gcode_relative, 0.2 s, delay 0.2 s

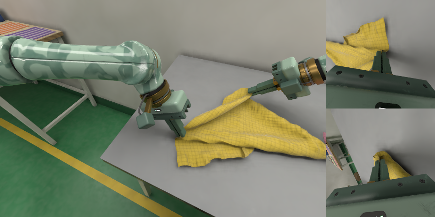R 613 -306 193, 34 56 -75, -29 -70 -65, 2. L 467 -48 172, -20 -46 -86, 36 78 -51, 2. Base. Head 0 48. Camera 267 0 489, 67 0 -74, 0 -100 0

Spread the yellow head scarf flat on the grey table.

T1 G91 G1 X0.0 Y0.0 Z0.0 A0.0 B0.0 C0.0 S14.3
T2 G91 G1 X0.0 Y0.0 Z0.0 A0.0 B0.0 C0.0 S5.0
